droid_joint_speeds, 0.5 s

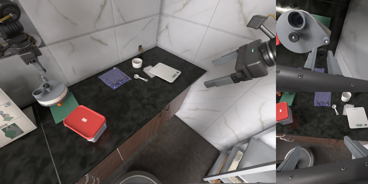R joints 111 67 -67 138 -74 19 -64, 428 -261 368, 41 49 -77, 83 -55 9, 110. L joints 120 37 -134 61 -79 33 54, 604 485 250, 1 0 -100, 81 59 1, 26. Torso joints 768. Base. Camera 128 -1 612, 66 -1 -75, -1 -100 0

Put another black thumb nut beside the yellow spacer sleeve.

[0.00, 0.00, 0.00, 0.00, 0.00, 0.00, 0.00, 0.00, -0.06, -0.01, 0.01, -0.07, 0.03, -0.01, 0.05, 1.00, 0.000, 0.000, 0.000, 0.000]
